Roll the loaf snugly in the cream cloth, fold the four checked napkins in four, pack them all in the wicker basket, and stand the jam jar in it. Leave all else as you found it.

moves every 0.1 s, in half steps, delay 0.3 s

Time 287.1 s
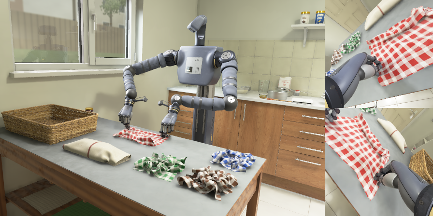C512 R452615619500600501478501402000t515555622i524553626m505539620r490539558l479540553e440535715 L511616584500600501545499589000t516436618i524433624m505454619r490457556l478459551e604567601

Rr499501499
Rr500501499
Rr500502499
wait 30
R498496502 L500494500
R498490502 L500486500
R500478500 L500478500
R500472500t505529482i494480490m499492494 L500474500t504482487
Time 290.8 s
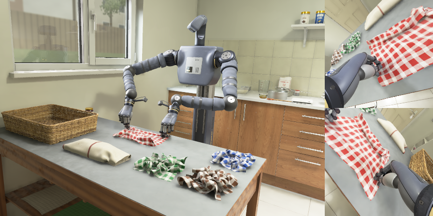C512 R452615619500600501478501402000t515555622i524553626m505539620r490543556l478541551e440535715 L511616584500600501545499589000t516436618i524433624m505454619r490457556l478459551e604567601

R500474500t503514492i497491495m500503500r500499502l500500501 L500476500t502497497i499508498m501496501r500501502l500501501
R502480502498502500500t500483502i500511500m502526505r500499503l500499503 L500480500t499527507i500495501m501478506r500501503l501502506
R502488502498504500500t500460504i500527501m501539507r500498508l500499505 L500488500498500502500t498549507i500485502m500466506r500502508l501502505
R502496504498504500500t500455504i501528501m501540505r500499505l500499504 L500494500496500502500t498544506i500484501m501469505r500501505
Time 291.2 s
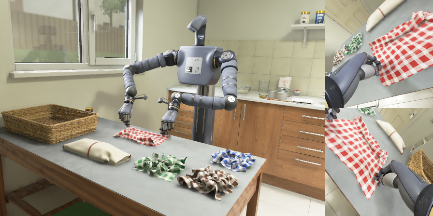C512 R451611620500600501478501402000t515555622i525551626m505539620r490543556l478541551e440533716 L511611584500600501545499589000t516436618i524433624m505454619r490457556l478459551e604567600

R502498504496504502500t498466503i499520500m500528503 Lt499532500m501483501l500500502
R502498504496504502500t499486499i499508499m500509499r500500502l500500502 L500498500496500500500t500513499i500497499r500500502l500500502
R502498504498504500500 L500498500496500502500
R502498504498506500500r500500502 L500498500r500500502l500500502
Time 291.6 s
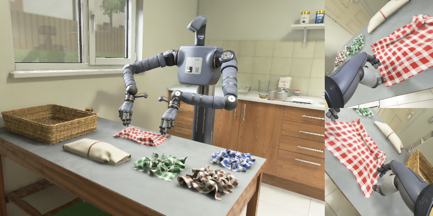C512 R452609620500600499476499403043t516519625i525578627m506578626r490541563l478540556e439532717 L511609584499600499545501589045t515480625i524419626m506421625r490459563l479461556e604566599

R502498504496506502500r500500502l501500501 L502498498498500502500r500500502
R502498504496504502500 L502498498496500502500l501500501
R502498506496504500500 L500498500l501500501
R502498504496504500500l500499501 L500498500496500500500
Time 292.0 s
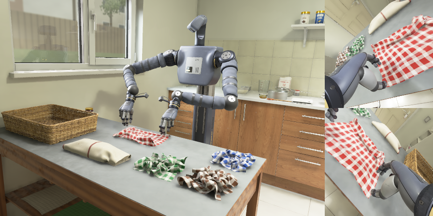C512 R452608621499600497472497404056t515511624i524583626m506582625r490541565l478540558e440533719 L511608584498600497545503589056t515489624i524418625m506418625r490459565l478461559e604566599

R502498504496504502500 L500498500496500502500
R502500504498504502500 L500498500
R502502504498504500500 L502500500498500502500
R502504502 L502504500
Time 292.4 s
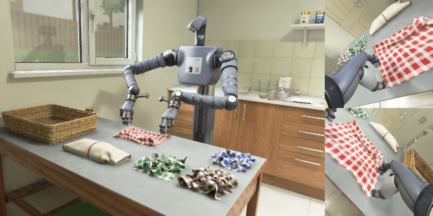C512 R452608621498600494469494405056t515511624i524583626m506582625r490540566l479540559e440534721 L511608583498600495545506589056t515489624i524418625m506418625r490460566l479461560e605566600

R502508502 L500508502
R500510502 L500510500
R500512500 L500514500
R500514500 L500516500
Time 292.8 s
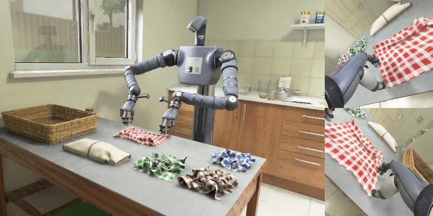C512 R453608622498600493467492406056t515511624i524583626m506582625r490540566l478539559e440535722 L511608583496600493545508589056t515489624i524418625m506418625r490459566l479461560e605567600

R500516500 L500516500
R500518500 L500516500
R502516500 L500516502
R502512500 L500514500
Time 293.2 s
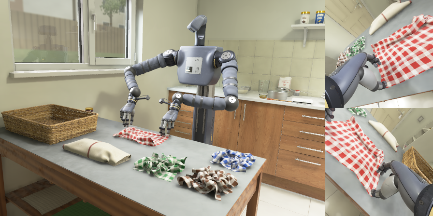C512 R453611622498600493467492406056t515511624i524583626m506582625r490540566l478539559e441536722 L511611583496600493545508589056t515489624i524418625m506418625r490459566l479461560e605568601

R500510500 L500510500
R500508500 L500506500
R500504500 L500504500
R500506500 L500504500e500496496
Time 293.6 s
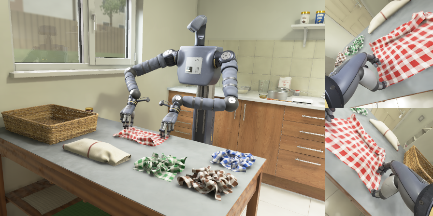C512 R453614622498600493467492406056t515511624i524583626m506582625r490540566l478539559e442538721 L511614583496600493545508589056t515489624i524418625m506418625r490459566l479461560e606568602

R498506498 L500504498
R498506494 L498504494
R496506490t501501500 L496504488t501501500
R494506486 L494504484
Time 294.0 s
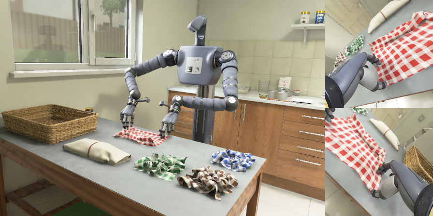C512 R453615622498600493467492406056t515511624i524583626m506582625r490540566l478539559e442539721 L511615584496600493545508589055t515488624i524418625m506418625r490459566l479461560e606568602

R492506484t501504500 L492504482
R494506482m500499500 L492504482t500495500
R494506482t501512500i499496499m500496499r500500499l501500499 L492504482t500494501
R494506482t501520499i499492499m500492499r500500497l501500497 L492504482t500493501
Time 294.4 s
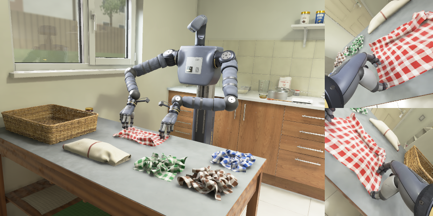C512 R452615620498600493467493406061t515506624i524583626m506582625r490540566l478539559e442539719 L510615582496600493545508589060t515493624i524418625m506418625r490459566l479461560e605568601

R494506484t502526498i499491499m500491498e500500488 L494504484
R494506488t501520498i500493500m500493499r500500497l501500497e500500490 L496506488t501491500
Rt501511499i500495500m500495500r500500497e502504496 L498506490t501491500
Rt500502500i500496500m500497501l500500498 Lt501489500
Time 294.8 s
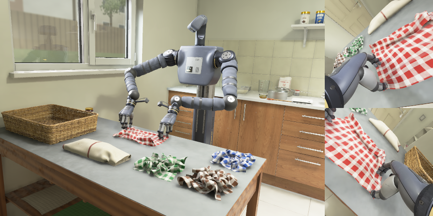C512 R451615617498600493467493406049t515512624i523577625m506576624r490540564l479539557e442539717 L509615579496600493545508589060t515493625i524418625m506418625r490459566l479461560e603567600

R500502498t500499501i500498500r500500497l500500498
Rm500498501l500501498 Lt501489499
Rt500501500i500498500m500497500r500501499l500501499
Rt501514497i500491499m500491498l500501501 Lt501491499
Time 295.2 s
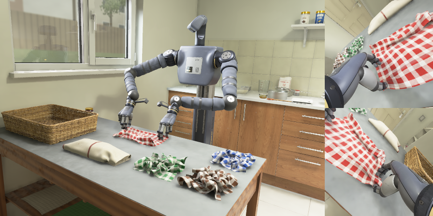C512 R451615616498600493467492406028t516526623i523570625m506570624r490540561l479539555e442539715 L509615578496600494545507589059t515491625i524418625m506418625r490459566l479461560e603567600

Rt503528490i499484496m500486494r499502500l500501500
Rt504533486i498482494m499484493r499501498l500501499
Rt503523489i498486495m499487495l500501498 Lt501495500
Rt502516493i498488496r500501498
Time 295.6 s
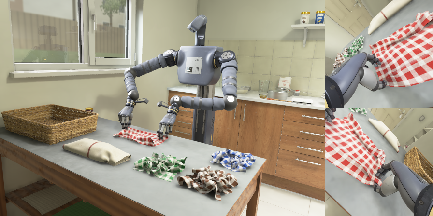C512 R451615616498600493467492406015t516533622i523564624m506563623r490541560l479541554e442539715 L508615578496600494545507589054t515486624i524418625m506418625r490459566l479461560e603567600

Rt502517492i499486496m500492498r500501498l500500499 Lt501496500
Rt502518491i498485495m500491497l500500499 Lt500497500
Rt502520490i498483494m500489496r500501499
Rt502521489i497483493m500489495 Lt500497500
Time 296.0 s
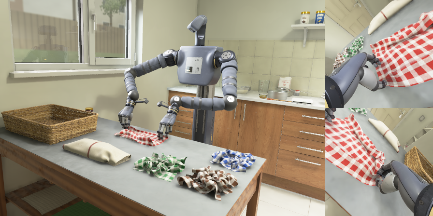C512 R451616616498600493467492406000t517546618i522559623m505554620r490542557l478542552e442539715 L508615578496600493545508589053t515486624i524418625m506418625r490459566l479461560e603567600

Rt502522488i497482493m499488495 Lt500498500
Rt502523488i497481493
Rm500488494 Lt500499500
Ri496480492m503492496
